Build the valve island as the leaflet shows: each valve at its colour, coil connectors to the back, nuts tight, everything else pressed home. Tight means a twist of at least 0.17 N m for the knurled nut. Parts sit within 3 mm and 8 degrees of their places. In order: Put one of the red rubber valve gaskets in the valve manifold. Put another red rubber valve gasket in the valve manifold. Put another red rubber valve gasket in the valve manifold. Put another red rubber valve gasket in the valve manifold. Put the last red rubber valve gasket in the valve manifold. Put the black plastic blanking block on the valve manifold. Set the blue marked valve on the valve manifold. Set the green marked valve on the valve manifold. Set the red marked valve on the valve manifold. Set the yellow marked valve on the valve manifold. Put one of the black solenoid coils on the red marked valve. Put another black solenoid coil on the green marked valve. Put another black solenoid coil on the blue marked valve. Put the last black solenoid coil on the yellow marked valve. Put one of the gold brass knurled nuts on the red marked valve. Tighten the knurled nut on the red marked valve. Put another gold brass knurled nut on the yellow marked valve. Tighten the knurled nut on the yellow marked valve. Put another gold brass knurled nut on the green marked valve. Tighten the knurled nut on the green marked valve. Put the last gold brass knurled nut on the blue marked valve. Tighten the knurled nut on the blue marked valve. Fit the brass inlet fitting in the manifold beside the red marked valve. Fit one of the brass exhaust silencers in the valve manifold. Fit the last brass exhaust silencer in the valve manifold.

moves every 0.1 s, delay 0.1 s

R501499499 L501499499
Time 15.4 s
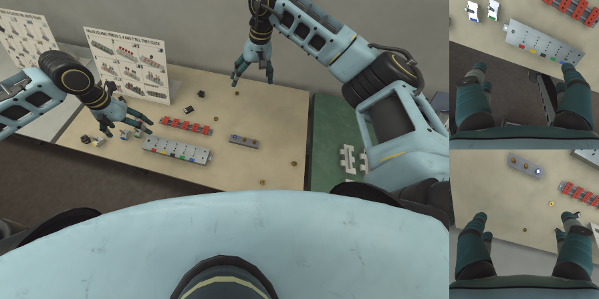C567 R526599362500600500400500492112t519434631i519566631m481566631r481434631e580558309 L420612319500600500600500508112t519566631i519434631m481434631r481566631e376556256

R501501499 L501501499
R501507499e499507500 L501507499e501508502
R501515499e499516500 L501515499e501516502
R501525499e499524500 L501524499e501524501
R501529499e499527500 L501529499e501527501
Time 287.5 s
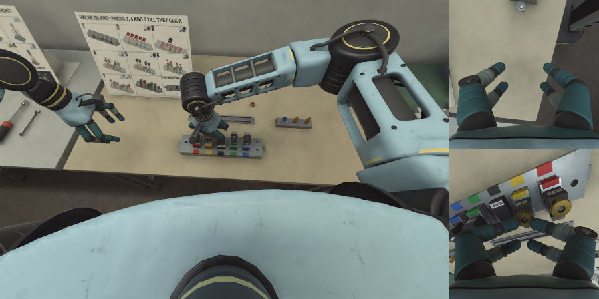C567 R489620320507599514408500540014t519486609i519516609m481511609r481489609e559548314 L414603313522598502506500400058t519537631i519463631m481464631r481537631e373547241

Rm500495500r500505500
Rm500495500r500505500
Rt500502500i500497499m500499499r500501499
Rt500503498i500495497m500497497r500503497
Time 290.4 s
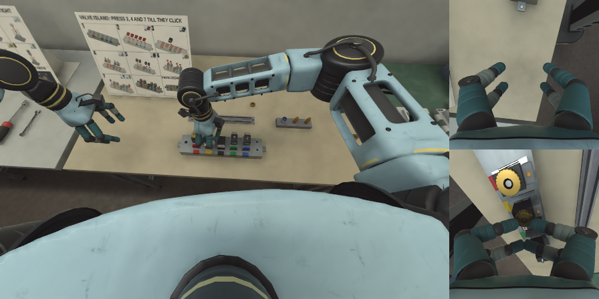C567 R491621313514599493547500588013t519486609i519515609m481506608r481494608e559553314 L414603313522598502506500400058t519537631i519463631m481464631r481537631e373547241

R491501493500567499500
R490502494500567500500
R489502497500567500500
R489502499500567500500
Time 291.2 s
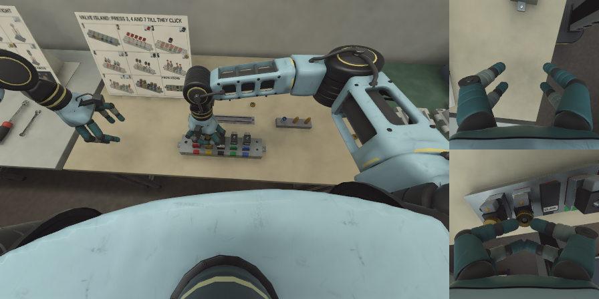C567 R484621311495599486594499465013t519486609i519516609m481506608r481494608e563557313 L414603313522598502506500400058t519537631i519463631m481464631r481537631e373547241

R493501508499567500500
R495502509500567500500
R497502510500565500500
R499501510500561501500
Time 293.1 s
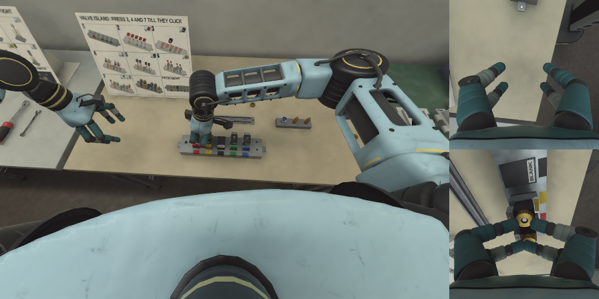C567 R481621317485599504474500403013t519486609i519515609m481505607r481495607e565558313 L414603313522598502506500400058t519537631i519463631m481464631r481537631e373547241

R503503504500530500500
R504503504500531501500
R504503504501530500500
R504503503501525501500
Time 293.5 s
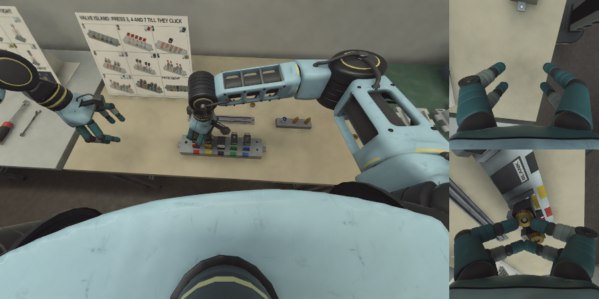C567 R482621319487599508446500416013t519486609i519515609m481505607r481495607e565558313 L414603313522598502506500400058t519537631i519463631m481464631r481537631e373547241

R503503502501518500500
R502503501500511501500
hold
hold
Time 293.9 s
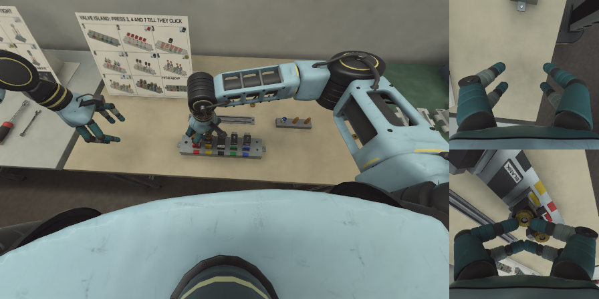C567 R482621319489599510432500427013t519486609i519515609m481505607r481495607e565559313 L414603313522598502506500400058t519537631i519463631m481464631r481537631e373547241

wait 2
R502502499t500504498i500493496m500495497r500505497
R502501499t500500501i500501500m500499500r500500501
Rt500498500i500502500m500502500r500498500
Rt500495500i500505500m500504499r500496499
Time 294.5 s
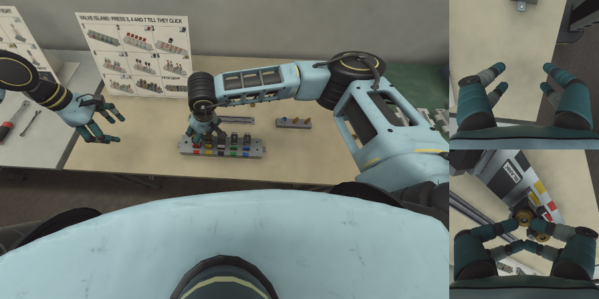C567 R483621319489599510431500428014t519486609i519516608m481506608r481494608e565559313 L414603313522598502506500400058t519537631i519463631m481464631r481537631e373547241

Rt500492500i500508500m500512499r500488499
Rt500493500i500509500m500512500r500488500
Rt500498500i500503500m500510501r500491501
Rt500501500i500498500r500495501
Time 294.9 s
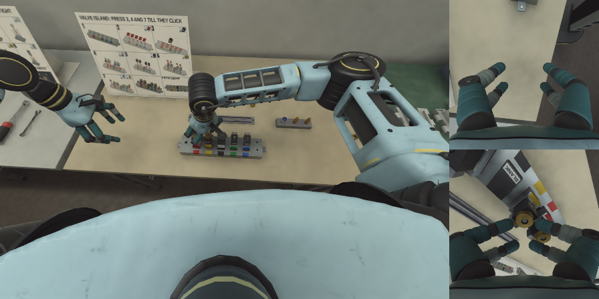C567 R483621319488599511431500428030t519478609i519524608m481518608r481482608e565559312 L414603313522598502506500400058t519537631i519463631m481464631r481537631e373547241

R501498500t500499500i500499501m500505501r500495501
R502491500e500493501
R507484500500497500500
R525482500500487500500
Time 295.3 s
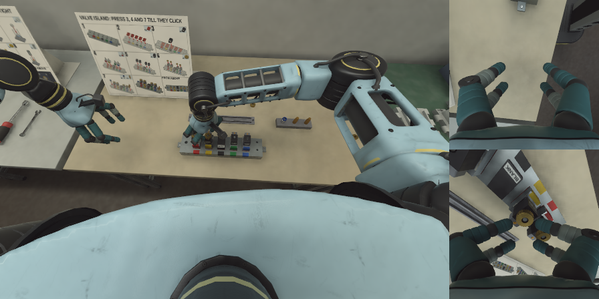C567 R483620319488599511431500428029t519477609i519522609m481522609r481478609e565559312 L414603313522598502506500400058t519537631i519463631m481464631r481537631e373547241

R545485500500476500500
R564492501500467500500
R575498501500461500500
R580502501500458499500
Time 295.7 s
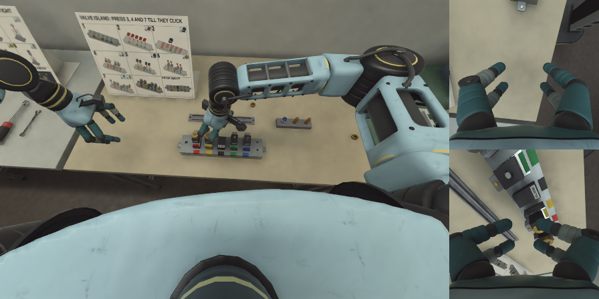C567 R499616320485599507455500411029t519477609i519522609m481522609r481478609e583555309 L414603313522598502506500400058t519537631i519463631m481464631r481537631e373547241

R580504500500457499500
R580504500500457499500
R580504501499457499500
R581504501499457499500
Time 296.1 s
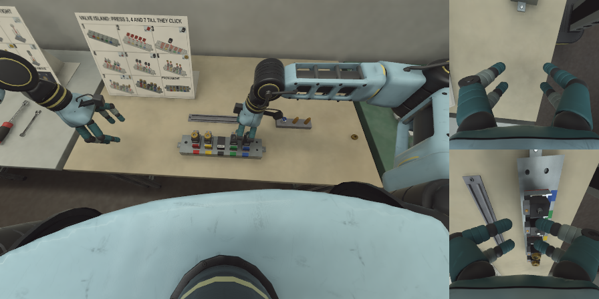C567 R520617320484599501494500400029t519477609i519522609m481522609r481477609e600554300 L414603313522598502506500400058t519537631i519463631m481464631r481537631e373547241

R581504501499457499500
R581504501499457500500
R581504500500457500500
R581504501500457499500
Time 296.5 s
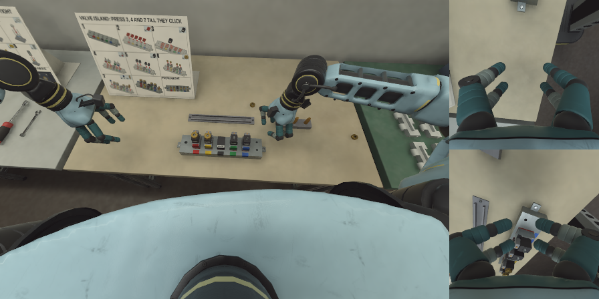C567 R548618320485599493544500410029t519477609i519522609m481522609r481477609e618552280 L414603313522598502506500400058t519537631i519463631m481464631r481537631e373547241

R581504500500457499500
R580504501500457499500
R580505500500457499500
R580505500500457499500
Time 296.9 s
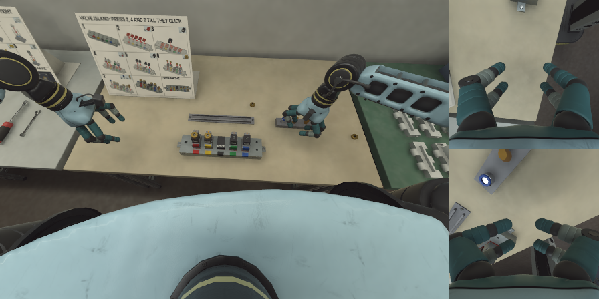C567 R570619321489599488576501435029t519477609i519522609m481522609r481477609e623551270 L414603313522598502506500400058t519537631i519463631m481464631r481537631e373547241

R580505500499457499500
R580504500499457499500
R580504501500457499500
R581504500500457499500
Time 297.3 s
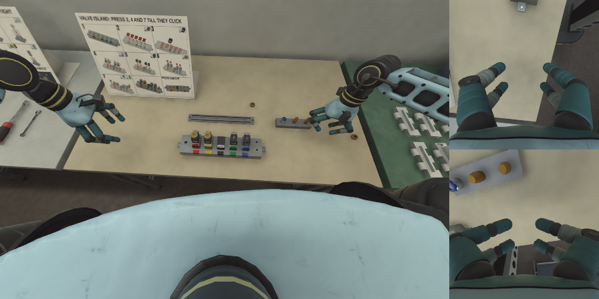C567 R594621321496599484597500476029t519477609i519522609m481522609r481477609e626550261 L414603313522598502506500400058t519537631i519463631m481464631r481537631e373547241

R581504500500457499500
R581505500500457499500
R579507500500457499500
R577512500500458499500
